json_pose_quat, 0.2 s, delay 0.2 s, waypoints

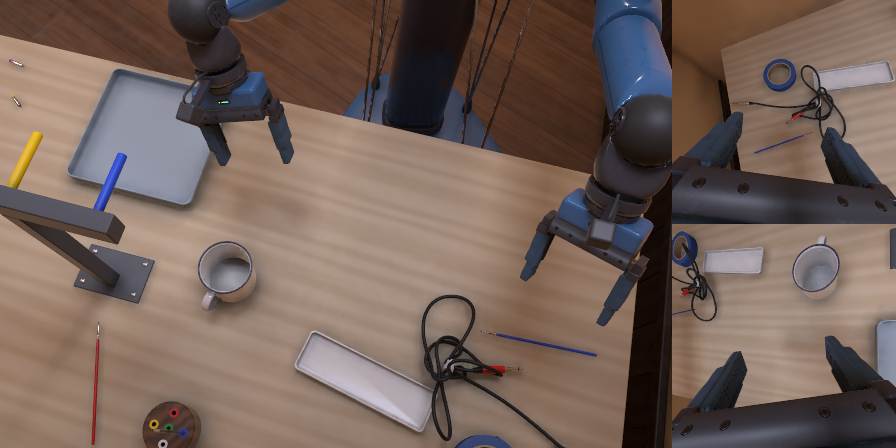R 386 -334 205, 43 24 -87, -8 -95 -30, 94. L 600 87 273, 59 -16 -79, -59 -76 -28, 94. Base. Camera 792 -203 1004, -35 -1 -94, -3 100 0
{"right": {"position": [0.386, -0.334, 0.205], "rotation": [0.138, -0.965, 0.070, -0.210], "gripper": 0.094}, "left": {"position": [0.600, 0.087, 0.273], "rotation": [0.034, -0.881, 0.347, -0.319], "gripper": 0.094}, "base": [0.000, 0.000, 0.000]}

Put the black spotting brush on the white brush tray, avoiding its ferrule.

{"right": {"position": [0.385, -0.332, 0.207], "rotation": [0.137, -0.965, 0.070, -0.211]}, "left": {"position": [0.599, 0.089, 0.274], "rotation": [0.034, -0.881, 0.347, -0.320]}, "base": [0.018, -0.021, 0.045]}
